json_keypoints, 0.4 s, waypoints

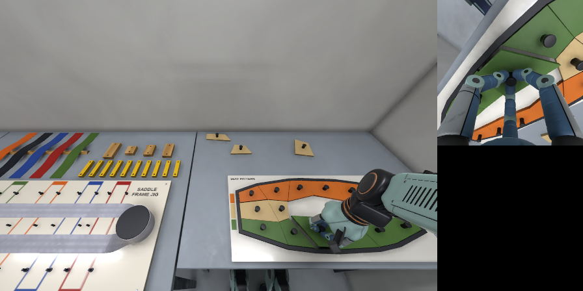R 196 -114 50, 1 0 -100, 97 26 1, 8, tips 0 -11 146, 11 7 146, -11 7 147. Base. Head 0 46. Camera 68 210 562, 69 0 -72, 0 -100 0
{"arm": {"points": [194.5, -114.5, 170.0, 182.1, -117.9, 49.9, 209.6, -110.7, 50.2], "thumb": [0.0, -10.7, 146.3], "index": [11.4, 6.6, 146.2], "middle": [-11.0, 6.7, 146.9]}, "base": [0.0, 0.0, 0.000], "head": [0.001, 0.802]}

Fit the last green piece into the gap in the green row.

{"arm": {"points": [193.9, -114.2, 167.9, 186.1, -117.9, 47.8, 205.5, -112.7, 48.1], "thumb": [0.0, -0.1, 141.0], "index": [-2.3, -1.1, 138.6], "middle": [3.4, -1.9, 138.4]}, "base": [0.0, -0.2, 0.000]}
